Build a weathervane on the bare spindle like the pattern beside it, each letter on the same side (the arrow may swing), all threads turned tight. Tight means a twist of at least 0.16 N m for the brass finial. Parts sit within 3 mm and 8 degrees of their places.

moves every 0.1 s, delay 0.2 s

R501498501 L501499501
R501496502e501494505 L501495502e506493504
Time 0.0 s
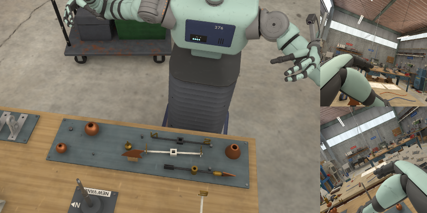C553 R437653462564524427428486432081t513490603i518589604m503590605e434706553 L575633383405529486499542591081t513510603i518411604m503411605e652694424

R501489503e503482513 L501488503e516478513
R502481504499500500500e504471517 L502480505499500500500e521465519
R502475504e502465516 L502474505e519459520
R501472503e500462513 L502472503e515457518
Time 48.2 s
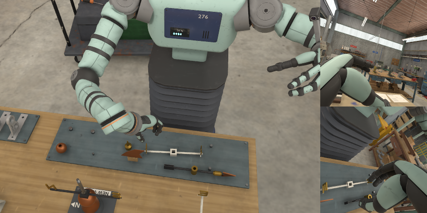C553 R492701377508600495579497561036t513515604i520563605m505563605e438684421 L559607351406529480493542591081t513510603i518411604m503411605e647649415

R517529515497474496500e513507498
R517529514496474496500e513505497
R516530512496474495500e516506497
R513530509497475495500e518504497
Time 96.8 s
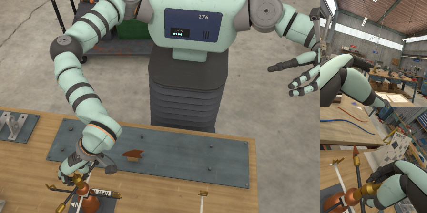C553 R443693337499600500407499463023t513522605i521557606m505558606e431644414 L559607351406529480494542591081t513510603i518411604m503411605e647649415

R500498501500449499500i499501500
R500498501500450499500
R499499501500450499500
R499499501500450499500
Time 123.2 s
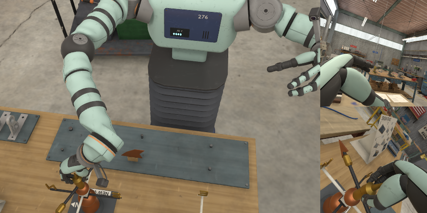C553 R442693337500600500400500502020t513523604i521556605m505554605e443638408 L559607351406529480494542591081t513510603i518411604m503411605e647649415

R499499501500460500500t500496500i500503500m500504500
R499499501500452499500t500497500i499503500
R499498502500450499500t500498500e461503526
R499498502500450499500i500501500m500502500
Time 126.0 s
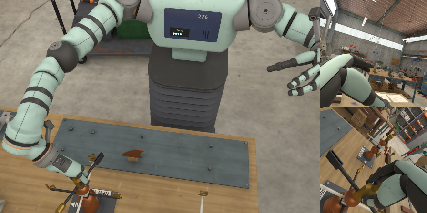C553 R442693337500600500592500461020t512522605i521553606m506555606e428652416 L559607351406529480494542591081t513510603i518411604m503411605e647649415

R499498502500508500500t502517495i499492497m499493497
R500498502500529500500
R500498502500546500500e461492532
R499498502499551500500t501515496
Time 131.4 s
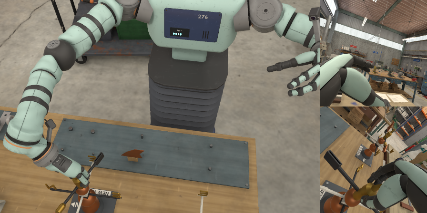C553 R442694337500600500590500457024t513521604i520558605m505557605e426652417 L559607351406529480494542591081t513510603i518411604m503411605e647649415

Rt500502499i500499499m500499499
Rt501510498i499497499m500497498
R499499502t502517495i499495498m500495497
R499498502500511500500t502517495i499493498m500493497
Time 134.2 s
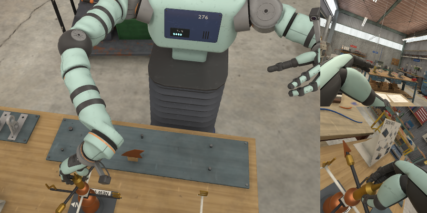C553 R442694337500600500400500494020t512522604i521556606m505555606e441635409 L559607351406529480493542591081t513510603i518411604m503411605e647649415

R498499503490478496500t500493500i500507500m500507500
R497499503488473495500t500494500m500508499
R497499503487470493500i499504500m500505500
R497499503487469491500
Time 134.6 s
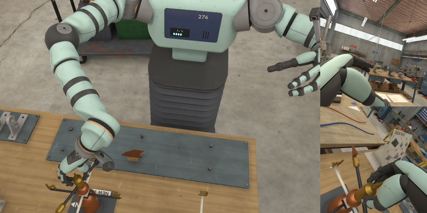C553 R442694337503600491405500470027t512520604i521560606m505559605e430634415 L559607351406529480494542591081t513510603i518411604m503411605e647649415

R497500503488469490500
R497500502489469489500
R497500501491468487500e480510523
R497500500493468486500
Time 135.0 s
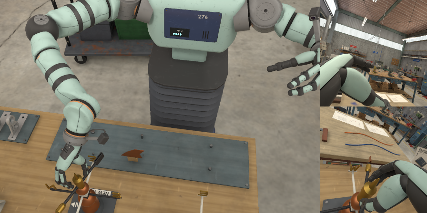C553 R442694338523595478429501430036t512515604i520564606m505564605e413638429 L559607351406529480494542591081t513510603i518411604m503411605e647649415

R496500499494470486500
R495499498495472486500
R496499497497472485500
R497499497498471485500
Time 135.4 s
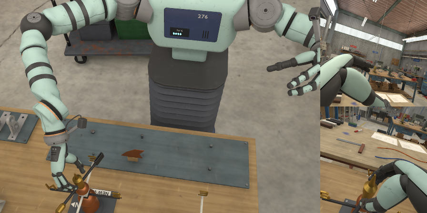C553 R442694338549586486469502405036t512515604i520564606m505564605e407643437 L559607351406529480494542591081t513510603i518411604m503411605e647649415

R499500499498476487500
R501500500499483491500e525521477
R502499501499491496500
hold
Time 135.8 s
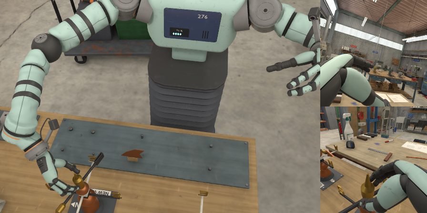C553 R441694337568573507509501400036t512515604i520564606m505564605e412658430 L559607351406529480494542591081t513510603i518411604m503411605e647649415

R500498503500500500500
hold
R500499501t500502500i500497500m500497500
Rt500505500i500494500m500495500
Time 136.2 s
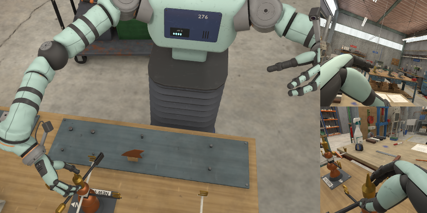C553 R441694337570571512517500402036t512515604i520564606m505564605e416661427 L559607351406529480494542591081t513510603i518411604m503411605e647649415

Rm500495500
Rt500504500i500494500m500495500
Rt500503501i500494500m500495500
Rt500503501i500494500m500495500
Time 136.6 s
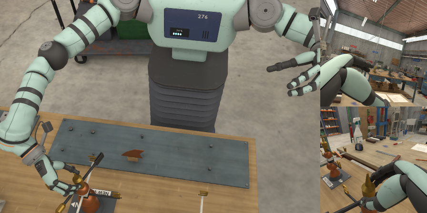C553 R441694337570571512517500401028t512519604i520559606m505560605e416661427 L559607351406529480494542591081t513510603i518411604m503411605e647649415

Rt500504500i500499499m500500499
Rt500506499m500500499
Rt501506499i499494499m500496499
Rt502518494i498487497m500489497
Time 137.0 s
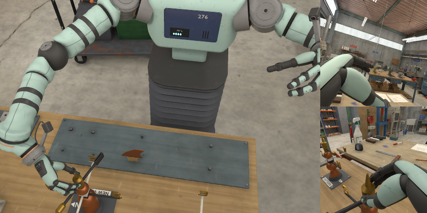C553 R441694337570571512517500401022t512522605i520556606m505556606e416661427 L559607351406529480494542591081t513510603i518411604m503411605e647649415

Rt503528488i497481494m499483493
Rt504532485i497479492m499482492
hold
R500498503500507500500t503526489i498483494m499487495e493505509
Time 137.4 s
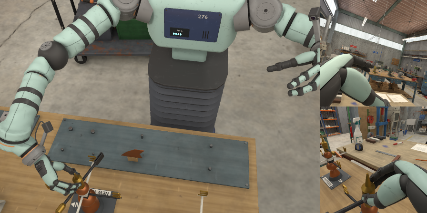C553 R441694337570571512517500401018t513524604i520555606m506555605e416661427 L559607351406529480494542591081t513510603i518411604m503411605e647649415

R500498504500515500500t503524490i498484494m499488495
R500498504500519500500
R500498504500519500500t504527489i498483494m500487495
R501498504500519500500t504530487i497481493m500486494
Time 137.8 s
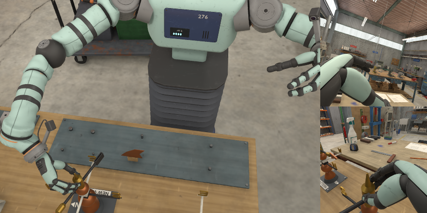C553 R441694337570571504506500400017t512525604i520554606m505554605e412662432 L559607351406529480494542591081t513510603i518411604m503411605e647649415

R501499504500520499500t505531486i497480492m500485493
R501499504500520499500
R501499503500519500500t506528488i496482493m499485493
R501498504500518500500t507530486i495481492m499484492
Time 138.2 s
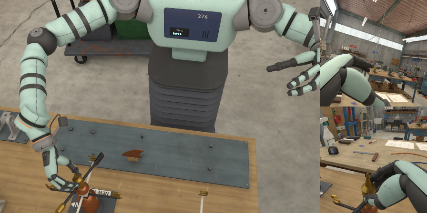C553 R441694337569571484477500403017t510525604i521554606m505555605e405657440 L559607351406529480494542591081t513510603i518411604m503411605e647649415

R502499504500519500500t508530486
R501499503499519500500i496480492m499483492
R501498503499520500500t509528487i495479491m498482491
R501498502499520500500
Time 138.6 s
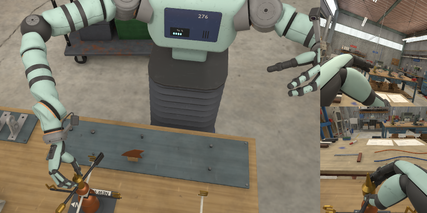C553 R442694338561571466450501413016t509527603i522554606m506556606e403648442 L559607351406529480494542591081t513510603i518411604m503411605e647649415

R501498502499519500500
R501497502499513500500t511528487i492479491
hold
Rt513526489m499483492
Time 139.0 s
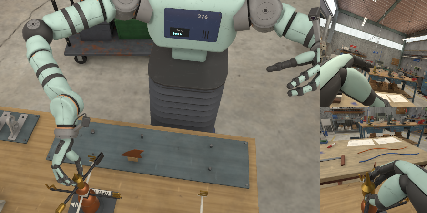C553 R442695338549571450428500430015t508527603i526554606m506556605e403653442 L559607351406529480494542591081t513510603i518411604m503411605e647649415

Rt513519493i491482492m499486494
Ri490481492
R500498500t513520493
R501498501499505500500t513525490i494479491m498484493
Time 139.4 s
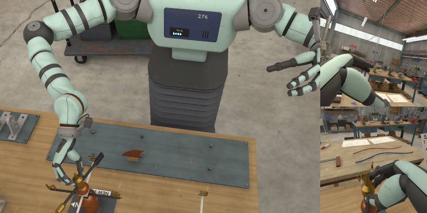C553 R442695338547571448426501433016t509527603i526554606m507556605e404653442 L559607351406529480494542591081t513510603i518411604m503411605e647649415

R502499502499513500500t514529487i497478491m499484492
R502499502499515500500t514531485
Rm500487493
hold
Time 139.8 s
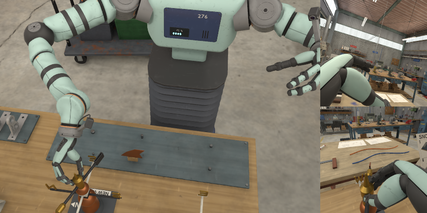C553 R441694339542571444420500440016t511525604i518554606m505553605e404655441 L559607351406529480494542591081t513510603i518411604m503411605e647649415

Rm498486493
hold
Rt507518494i500488496m499492496
Rt501502500i500499500m501499500
R503498498500499500500t501499500i500501500m501501500
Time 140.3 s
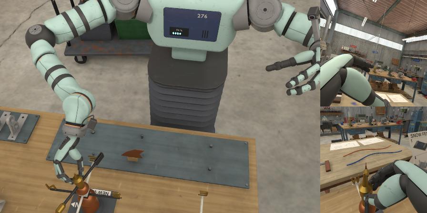C553 R441694339539571441416500445015t511526604i518554606m505553605e405656440 L558607351406529480494542591081t513510603i518411604m503411605e647649415

Rt501499500i499501500m501502500
R503499499500499500500t502498500i499501500m501503500
R502499499500498500500t502498500i500502500m501504500
R501499499500495500500t503492500i501507499m500509500
R500499500500489500500t503491500i502509499m500510500
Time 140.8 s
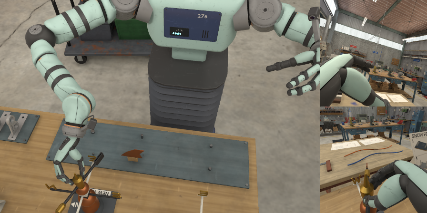C553 R441694338539571441417500444021t509523604i517557606m506555605e405656440 L559607351406529480494542591081t513510603i518411604m503411605e647649415

R499500501501480500500i502506499m499507500
R498500501501472500500t501497500i501502500m499502500
R498498500500470499500t500500501i501499500e499475500
R497497499499474499500m500499500
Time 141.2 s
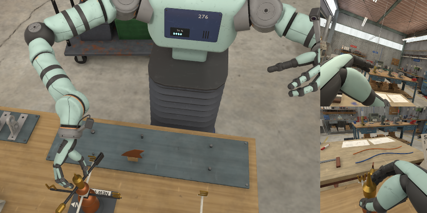C553 R442695338549571450428500430038t512515604i519565605m506565605e404654442 L559607351406529480493542591081t513510603i518411604m503411605e647649415

R496496497499478500500t500501500
R498496497499481500500
R500497499499482500500e505530494
R500498501499487500500
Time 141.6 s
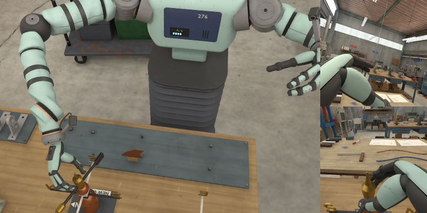C553 R441695338565571473461501408037t513514605i520564605m505564605e404647441 L559607351406529480493542591081t513510603i518411604m503411605e647649415

R500498502500494500500
R501498502500498500500
hold
hold
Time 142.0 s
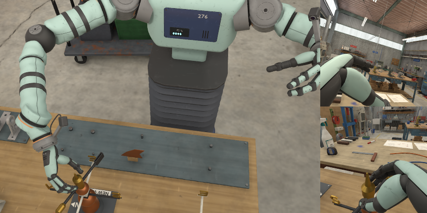C553 R441694338569571485479500402037t513515604i520564605m505564605e405655440 L559607351406529480494542591081t513510603i518411604m503411605e647649415

Rt500504500i500495500m500496500
R500499501
Rt500504500i500495500m500496500
Rt500504500i500495500m500496500
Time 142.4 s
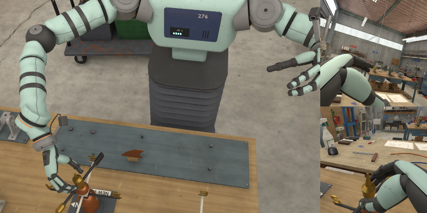C553 R441694338569571485479500402035t513515604i520563605m505563605e405655440 L559607351406529480494542591081t513510603i518411604m503411605e647649415

Ri500495500m500496500
Rt500503500i500499500m500496500
Rt500504500i500501500m500496500
Rm500496500
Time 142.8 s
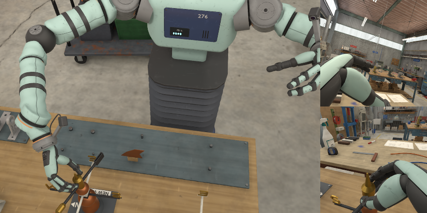C553 R441694338569571485479500402025t513520604i520557606m505558605e405655440 L559607351406529480494542591081t513510603i518411604m503411605e647649415

Rt500504500m500501500
Rt500504499i499496499m500498499
Rt501516495i499490498m499491497
Rt503527489i498484495m499485494
R500498501500503500500t503530486i498483494m499483492
R500498502500509500500t503530486i498483494
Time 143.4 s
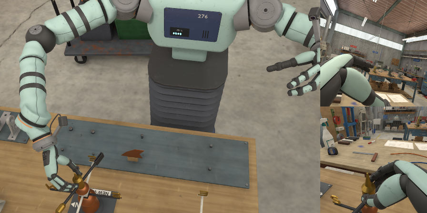C553 R441694338569571485479500402020t513524604i520557605m505556605e405655440 L559607351406529480494542591081t513510603i518411604m503411605e647649415

R500498503500514500500
R500499503500516500500t504530486
R501499503500516500500m500484493
R502499503500515500500
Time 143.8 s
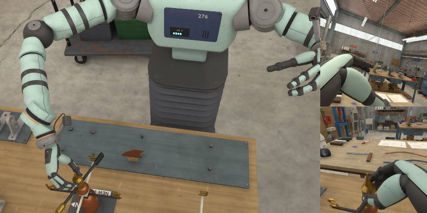C553 R441694338567571477467500405018t512525604i521555605m505555604e404650441 L559607351406529480494542591081t513510603i518411604m503411605e647649415

R502499503500515500500
R502499502500515499500
R501498501499513499500t507527488i496483494m497482492
R501498501499507500500
